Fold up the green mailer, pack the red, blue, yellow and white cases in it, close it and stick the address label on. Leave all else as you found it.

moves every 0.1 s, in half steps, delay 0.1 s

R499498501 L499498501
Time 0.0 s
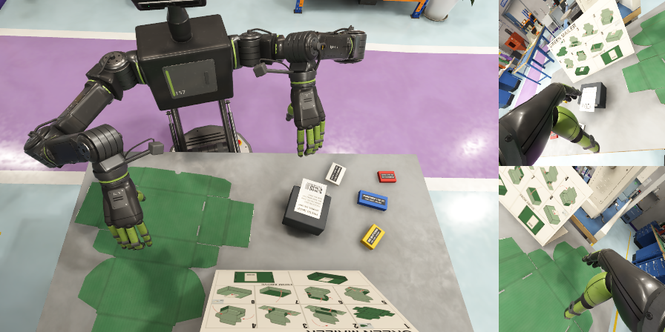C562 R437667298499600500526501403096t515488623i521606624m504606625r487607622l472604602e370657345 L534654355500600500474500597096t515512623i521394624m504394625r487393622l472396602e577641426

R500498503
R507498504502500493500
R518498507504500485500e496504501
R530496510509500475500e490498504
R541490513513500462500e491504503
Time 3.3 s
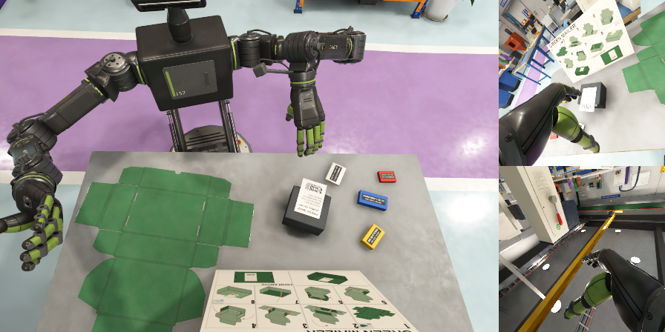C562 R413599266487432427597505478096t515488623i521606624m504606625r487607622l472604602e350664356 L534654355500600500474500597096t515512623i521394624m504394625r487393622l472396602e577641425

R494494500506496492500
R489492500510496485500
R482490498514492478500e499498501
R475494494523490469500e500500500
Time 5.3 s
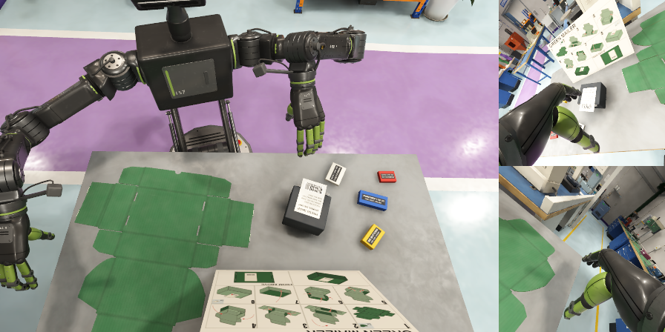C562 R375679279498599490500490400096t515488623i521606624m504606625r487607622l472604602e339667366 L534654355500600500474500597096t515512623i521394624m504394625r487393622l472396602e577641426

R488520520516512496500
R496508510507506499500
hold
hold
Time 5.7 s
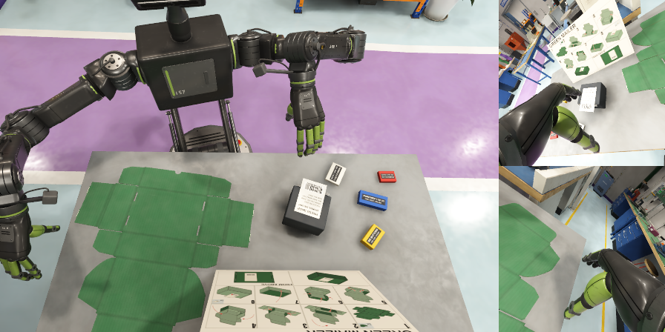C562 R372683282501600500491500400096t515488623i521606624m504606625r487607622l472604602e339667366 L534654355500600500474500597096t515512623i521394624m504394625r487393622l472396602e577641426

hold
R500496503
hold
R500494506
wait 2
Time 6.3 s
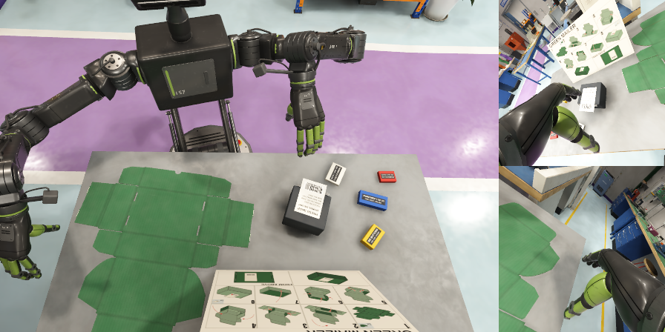C562 R372683283500600500491500400096t515488623i521606624m504606625r487607622l472604602e338667366 L534654355500600500474500597096t515512623i521394624m504394625r487393622l472396602e577641425

hold
R501496501 Lm500501500
Li498500500m500515500r500508501l500501501
Li496500500m500547485r500538496l502520507
Li495500500m501554465r502562471l505552498
Lm502540454r502552451l507561471
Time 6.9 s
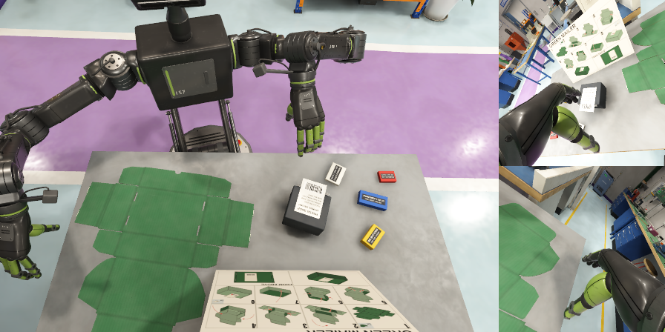C562 R372682283500600500491500400096t515488623i521606624m504606625r487607622l472604602e338667366 L534654355500600500474500597092t515512623i519394624m504416623r487408623l472402605e577641425

Li498500500m502516466r503524452l505539452
Lr501504474l502512465
Ll500500484
Lm500500498r500500498
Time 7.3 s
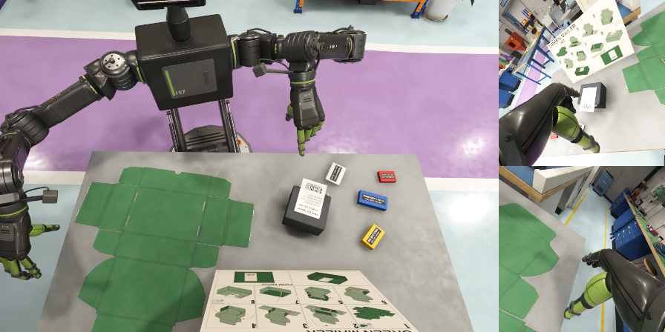C562 R372682283500600500491500400096t515488623i521606624m504606625r487607622l472604602e339667366 L534654355500600500474500596072t515512623i515395624m506456576r490460568l479462565e577641426

Rm500499500 Lm500500499r500500499l500499497
Ri498500500m500485500r500492501l500498501
Ri496500500m500453485r500462496l502480507
Ri495500500m501446465r502438471l505449498
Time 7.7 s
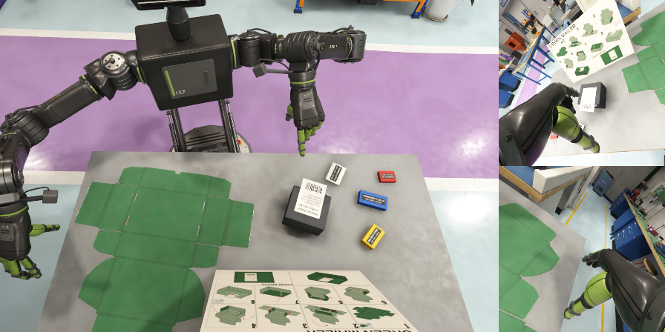C562 R372682283500600500491500400096t515488623i520606624m504595625r487600622l472602603e339667366 L534654355500600500474500597072t515512623i515394624m506456574r490460566l478461560e577641426

Rm502460454r502448450l507439471
Ri498500500m502484466r503476452l505461452
Rl502487463
Rm501499495l500501484
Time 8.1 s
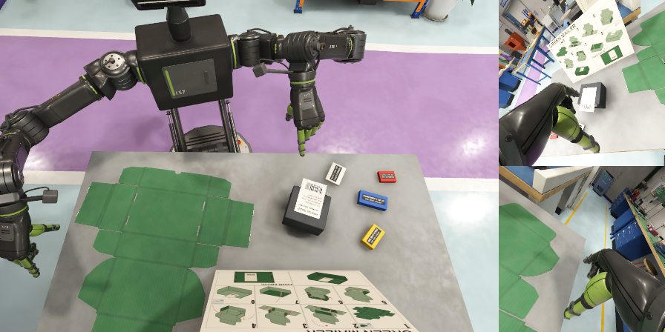C562 R372682283500600500491500400072t515488623i516604624m506545580r490540575l479538577e339667366 L534654355500600500474500597072t515512623i515394624m506456574r490460566l478461560e577641426

hold
R501502510503498500500t500511501i500489501m500500499l500501498 L490510487500504500500t500489502i500511502
R504510521504494501500i500489502 L469530460503514500500
R505516528504494501500t500512501 L454546439506520500500t500488501
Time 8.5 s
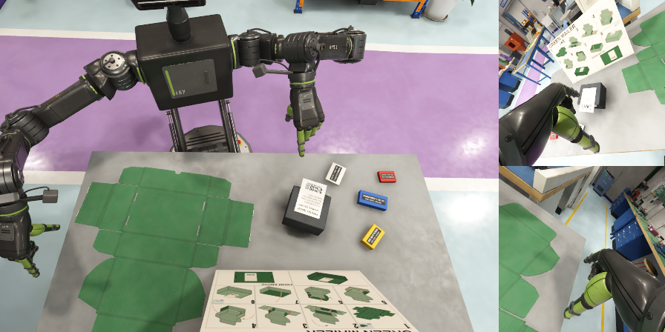C562 R373683284500600501491501400067t515491624i515602625m507544575r490540567l478539561e338667366 L533655353500600500475500597068t515510624i515398625m506456574r490460566l478461560e577641424

R505518531506494500500t500505500i500495500 L449550433506522500500t500497500i500504500
R507518533506492500500t500504500i500496500r500500499 L450550434504522499500t500498499
R507516533506492500500t500512501i500487501m500500498r500500498l501500498 L451550436503522500500t500502500i500499500
R508516531504492499500t500506500i500496500m500499500r500500499l501500499 L451548436503520500500t500493500i500506500m500500499r500500499l501500499
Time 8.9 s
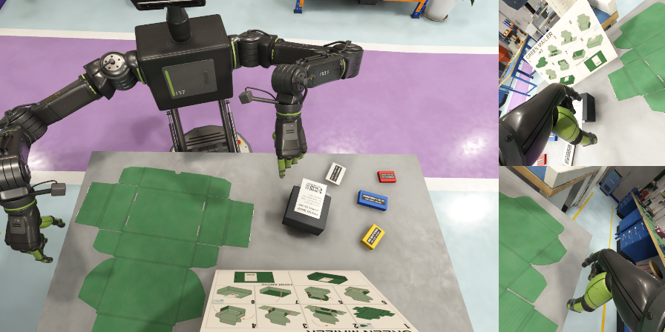C562 R374688291499600505497505400049t515503624i515591626m506544574r490540566l478539560e334668371 L521668337501600506493495600052t515499625i515408626m506456574r490460566l478461560e570644408

R508516531504492499500t500498500i500502500m500500501r500500501 L453548434503520500500t500498500i500502500m500501500r500499500l501500500
R508516531506494500500i500506499r500500501l500500501 L453548434503522500500t500490500i500509500m500500499r500500499l500500499e461514443
R508516531506494500500 L453548434503522500500t500501500i500499500m500500501r500500501l500501500e457512444
R508518531506492500500 L451548436503520500500l500501500
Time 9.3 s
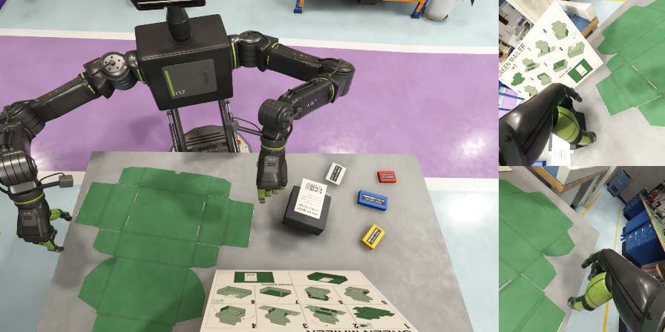C562 R375691297499600508502508400047t515505625i515590626m506544574r490540566l479539559e332668374 L512677324502600509507491599046t515495625i515412626m506457574r490459566l479461559e564647398

R508518534506492500500 L451548436504522501500l500500501
R508516534506492500500 L453550434504522501500
R508516531506492500500 L453550434503520500500
R509516530506494500500 L453548434503520500500
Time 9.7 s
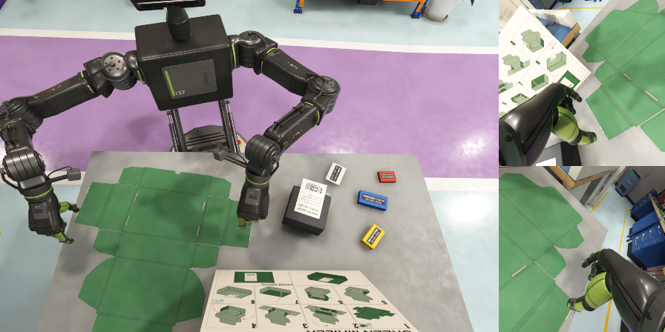C562 R377696305499599513509513401049t515503625i515591625m506544575r490540566l479539560e329668379 L499690307504599513525486596048t515496625i515410626m506456575r490460567l478461560e548653382

R508516531506494500500 L451546433503522500500
R505512526504494501500 L462536450500516500500
R503504514 L483516480500508500500
R503498506 L500500497
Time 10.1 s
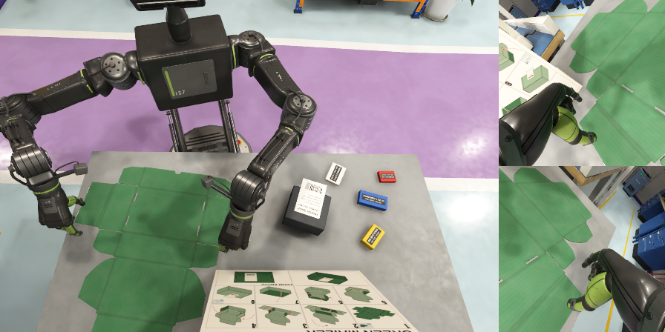C562 R378700310498599516513516402049t515503625i515591625m506544575r490540566l479539560e327667382 L491699295506599515537484591048t515497625i515410626m506456575r490460567l478461560e536657375

hold
hold
hold
hold
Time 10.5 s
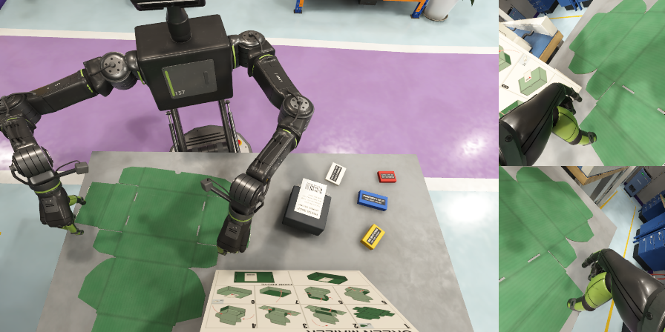C562 R378700310497599516513516402049t515503625i515591625m506544575r490540566l479539560e327667382 L491699295506599515538484591048t515497625i515410626m506456575r490460567l478461560e535657374

R503498500 L501494501
L503494503
R501498501
hold
hold
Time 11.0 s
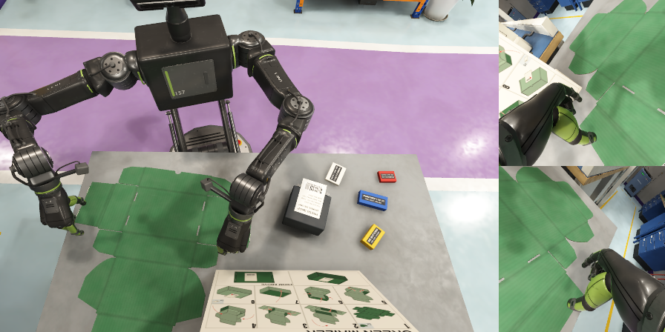C562 R378700310498599516513516402049t515503625i515591625m506544575r490540566l479539560e327667382 L491699295506599515538484591048t515497625i515410626m506456575r490460567l478461560e535657374

R500532506 L501530501
R500562508 L501558501
R501558507 L501558501e504524501
R501536501 L501536501
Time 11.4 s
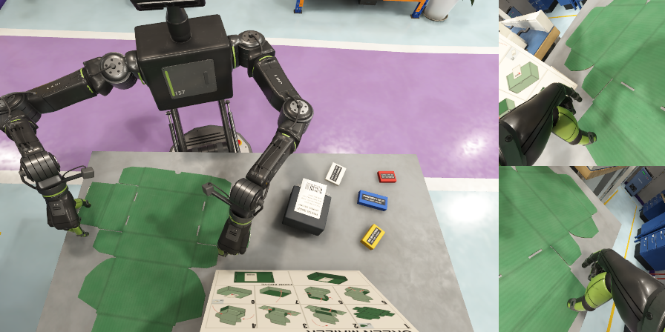C562 R378710311498599516513517402049t515503625i515591625m506544575r490540566l479539560e326668384 L491709295506599515538484591048t515497625i515410626m506456575r490460567l478461560e536662374

R501516501 L501514501
Li500498499
hold
L503512503i500498500
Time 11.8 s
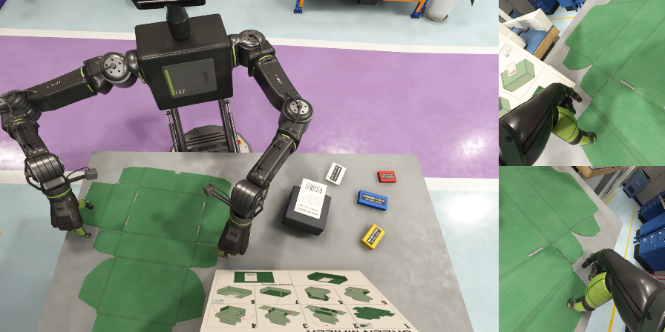C562 R378711311498599514513514402049t515503625i515590625m506544575r490540566l479539560e326668385 L490709295506599513538486591048t515497625i515410625m506456575r490460567l478461560e536662375

hold
Ri500502501
R503510503 Li500498500
R510508510 L497508511
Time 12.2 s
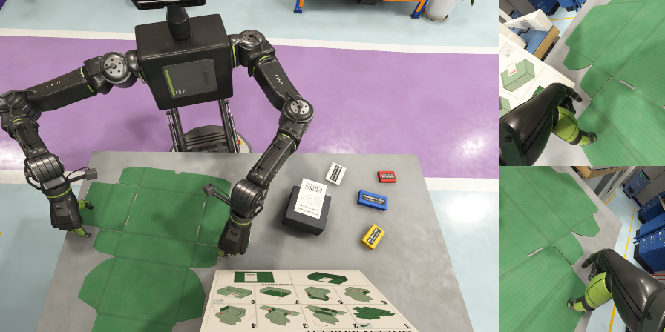C562 R378711311498599514513514402049t515503625i515589626m506544575r490540566l479539560e326668385 L490709295505599513538486591048t515497625i515410625m506456575r490460567l478461560e536662375

R517506517i500503500 L491506520i500498500
R522504520 L487502524
R524504522i502499500 L487500530i502501500
R515502530503496500500i502497500 L491500545503498500500
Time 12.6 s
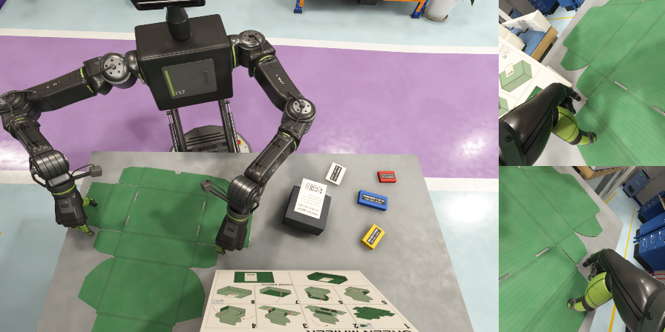C562 R381711313498599514512514402051t515503625i513595625m506544575r490540566l479539560e326668385 L488709298506599513538485591050t515497625i514406625m506456575r490460567l478461560e538662376

R505502540503492500500i502495500 L495500561503494500500i502503501
R497502545504492501500 L498500569503494500500
R497502545504492501500i502494501 L498500569501494499500i502505501
R497502545503492500500 L499500568501492499500e532490522
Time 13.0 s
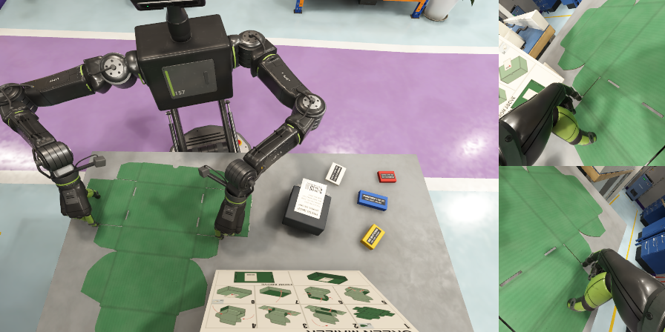C562 R382711321497599514517515402051t515503625i515593625m506544575r490540566l479539560e323665390 L487709310505599513535486593050t515497625i515407625m506456575r490460567l478461560e546662380

R495502544503492500500i501494501 L498500569503492500500i501505500e528486520
R497502542504492501500 L498500569503492500500e529494522
R497504540504492501500e493478530 L498500566503494500500i500503500e524498519
R497504534503492500500i500495500e494486525 L498500558503494500500
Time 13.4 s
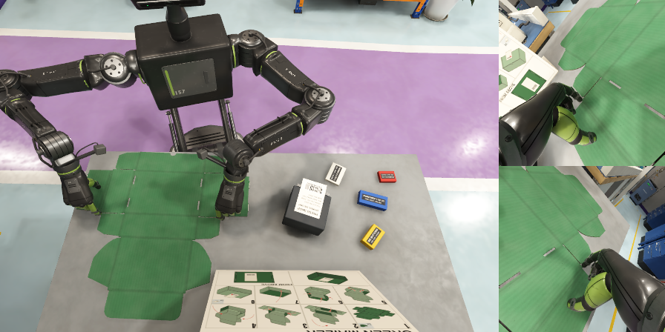C562 R380711330496599514523515404049t515503625i516591625m506544575r490540566l479539560e320658399 L486709326504599514528486595048t515497625i516411625m506456575r490460567l478461560e554660386

R498502530i500496500e497488523 L499500548
R497490514e498490510 L504488524503498500500i500501501
R496474501 L507472502
R499452496501498501500i499500500 L506452494i499499500
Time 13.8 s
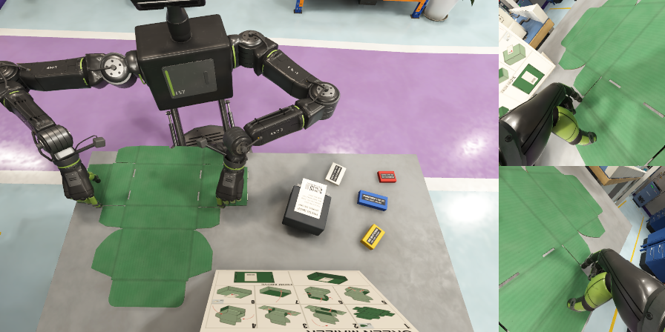C562 R379709333496599515525515404048t515503625i516587625m506544575r490540566l479539560e320656402 L486707332504599515526485595048t515497625i516411626m506456575r490460567l478461560e556659388

R500440500i500503500 L501442499501500499500i499499500
R500434503i500503500 L501436501
R500440503 L501440501i500499500
R501462501i500501500 L501462501
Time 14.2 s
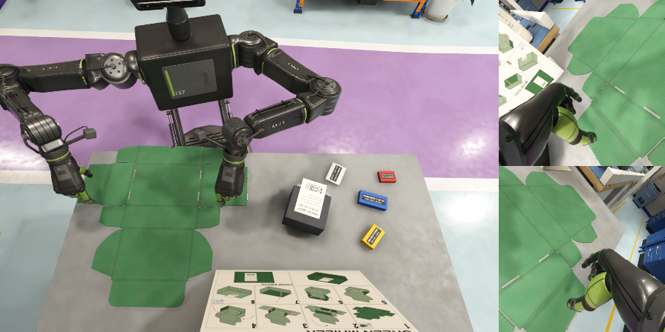C562 R379697333496599515526516405049t515503625i515590625m506544575r490540566l479539560e320656401 L486695331504599515526484595049t515497625i515410626m506456575r490460567l478461560e556654388

hold
hold
hold
hold
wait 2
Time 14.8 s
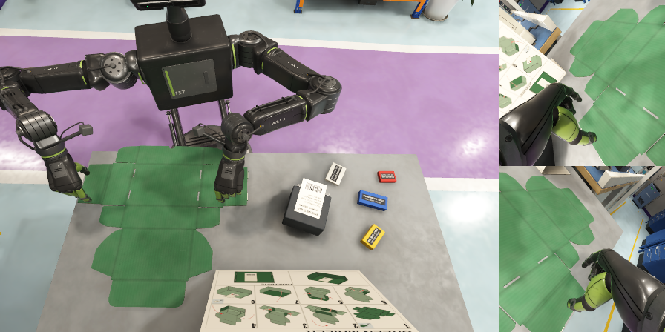C562 R379694333496599516526516405049t515503625i515590625m506544575r490540566l479539560e320657400 L486692331504599515526484595049t515497625i515410626m506456575r490460567l478461560e555651388

L503500503
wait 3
B496499496
B486497486
B471495473
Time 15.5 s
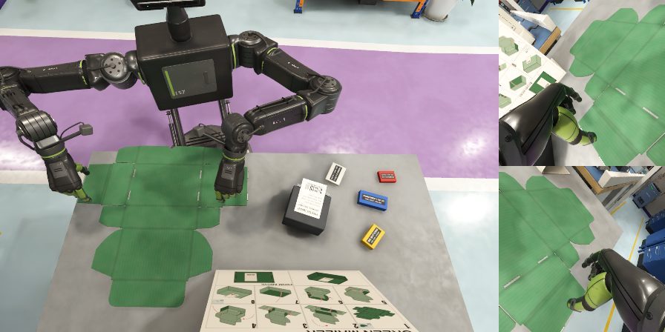C562 R378694334495599516525517405049t515503625i515590625m506544575r490540566l479539560e318657404 L485693332504599516527484595049t515497625i515410626m506456575r490460567l478461560e553652388

B458493460
B449492451
B445492447
B445492448
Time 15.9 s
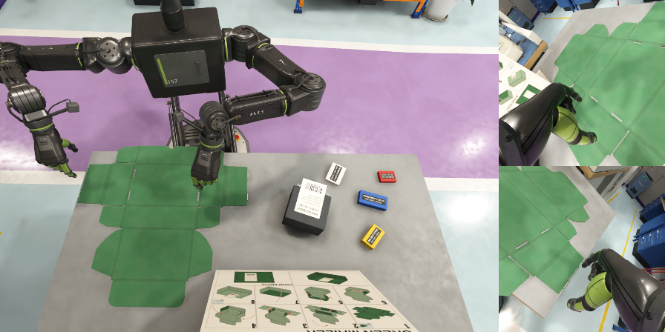C562 R360694358497599516514516402049t515503625i515590625m506544575r490540566l479539560e309657432 L466692344506599515537484592049t515497625i515410626m506456575r490460567l478461560e542651392

B452493454
B462494463
B475496476
B490498490
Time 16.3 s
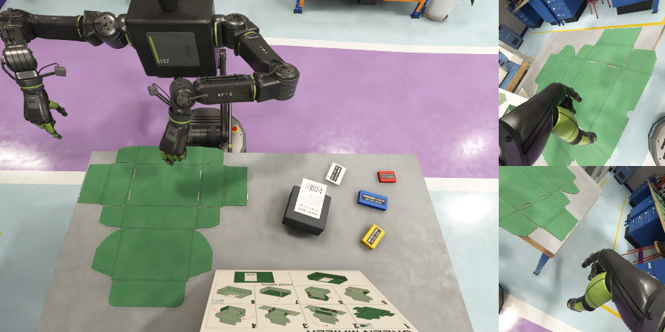C562 R340694394500599516500516401049t515503625i515590625m506544575r490540566l479539560e301657475 L443692365508599513550484585049t515497625i515410626m506456575r490460567l478461560e524652400

hold
hold
hold
hold
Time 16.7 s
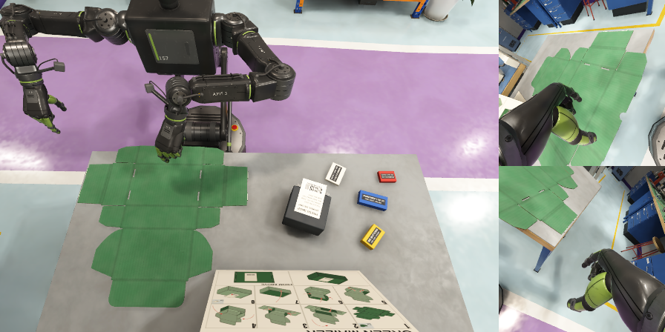C562 R339694394500599516499516401049t515503625i515590625m506544575r490540566l479539560e300658475 L442693364508599514551484585049t515497625i515410626m506456575r490460567l478461560e524652400

hold
hold
hold
R503498500
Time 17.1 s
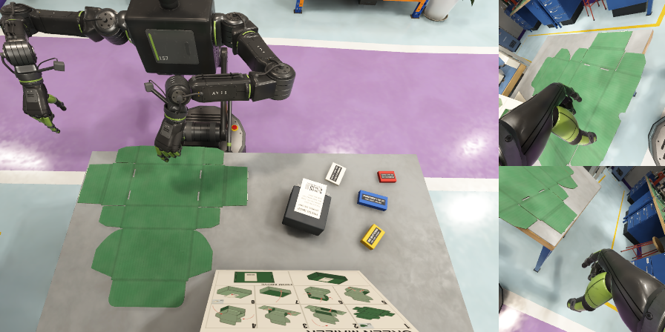C562 R339694395500599516499516401049t515503625i515590625m506544575r490540566l479539560e300657475 L442692365508599513551484585049t515497625i515410626m506456575r490460567l478461560e523652400

hold
R507498499499498499500t500501499i500497496 L503498500500502500500t500508500i500492500
R540500481493490498500t501506494i500490485 L504500490499512501500
R574502461486480497500t500507491i500496492 L505504479496524501500
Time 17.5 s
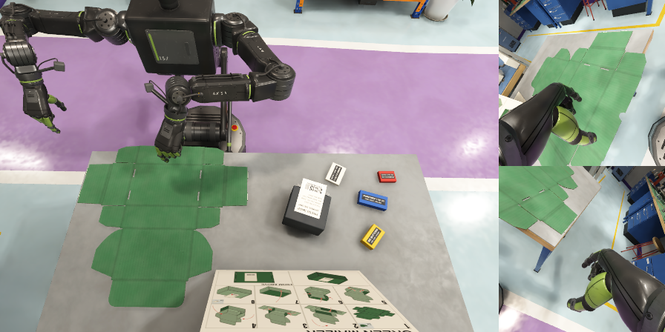C562 R339694395500599516499516401048t515503625i515589625m506544575r490540566l479539560e300657475 L442692364508599514551484584052t515499625i515407626m506456575r490460567l478461560e523652400

R588502450482474496500t500503493i500497492 L506506472494530503500
R591504450482474493500t499503492i500499496 L506506472496530504500
R590504452482474493500t500503497i500498499m500500499 L505506473496530504500
R588504453482474496500t500510498i501492499m500500497r500501498l500500498 L505504473494530503500
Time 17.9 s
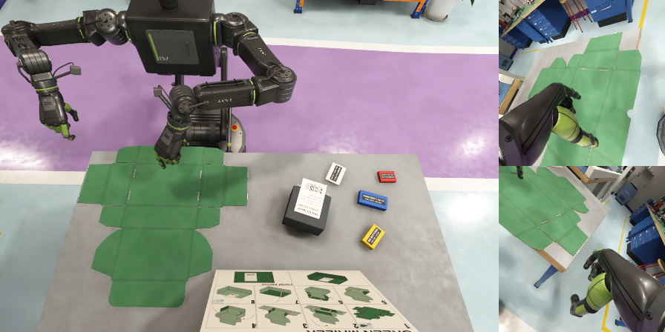C562 R357695384502600504517504402037t516510615i515581612m506544575r490540566l479539560e301666460 L443694359509599509568487572061t515505625i515401626m506456575r490460567l478461560e525655400

R588502453482474496500t500502498i500499500m500499500r499500500l500499500 L506504475494530503500
R588502453480474494500t500505499i501494498m500500499r500500499l500500499 L506504475494530503500
R588502453480476494500t500509498i501491497m500500497r500500497l500500498 L506506475496530504500
R590504455483476494500t500499497i500500496m500500501r500500501l500500501e538532435 L506506475496530504500
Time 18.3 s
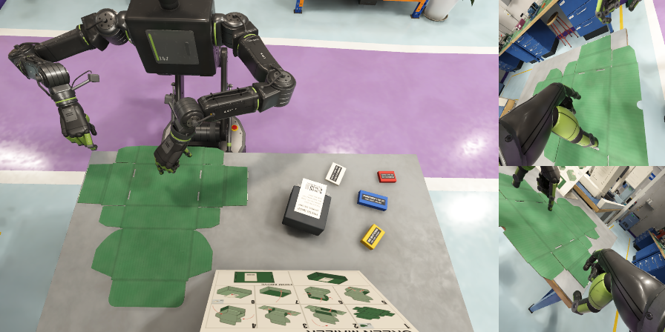C562 R376697373506599491537490408029t515516612i516577612m506543573r490540565l479539559e307676444 L444695352509600503583491555061t515505625i515401626m506456575r490460567l478461560e524659400

R591504459482474493500t501499497i500502497m500500502l500500501 L506504475494530503500
R591506470480476494500t501495496i500506499r500500502 L506504475494530503500
R588508504482480493500i500503500l501500501 L506506475496528501500
R584512541486484491500 L506506475496528501500
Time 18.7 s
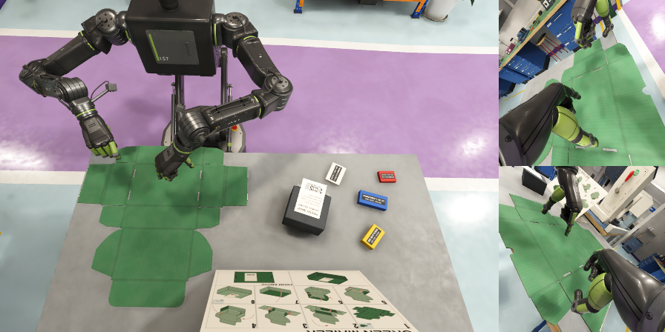C562 R397698363514597480553476418027t516518609i516575608m506544574r490540566l478539559e316683430 L445697346507600498594494534061t515505625i515401626m506456575r490460567l478461560e522662399

R581514561489488491500 L506504475494530503500
R578512566489490491500 L506504475494530503500
R578514569489490491500 L506506472496530501500e472498491
R571514565490490493500e521530488 L505506476496528501500e468498490
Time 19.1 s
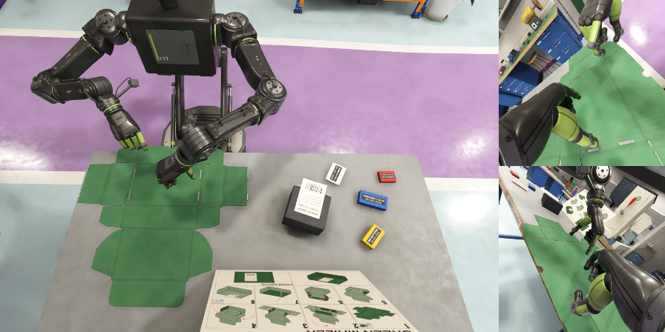C562 R417701376523593472559464428029t516516607i516577608m506544574r490540566l479539560e324694426 L446699339504600494599497510061t515505625i515401626m506456575r490460567l478461560e515664396

R543508539494494494500e523524495 L503500486496518501500
R515498513
L501500501
hold
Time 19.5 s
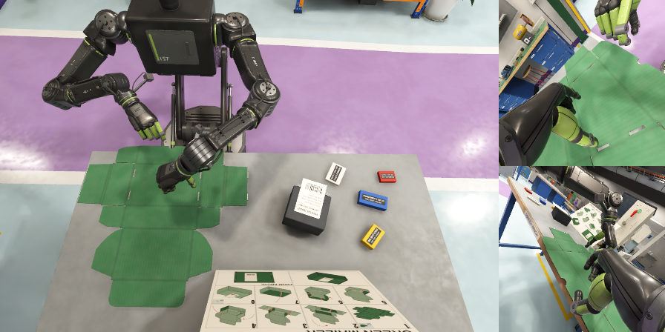C562 R425703382527591469560459431029t516516607i516577608m506544574r490540566l479539560e327697426 L446699336502600492600498499061t515505625i515401626m506456575r490460567l478461560e513665395

hold
hold
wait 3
R507540496494500497500 L500532500
R514578489492500494500 L499566499
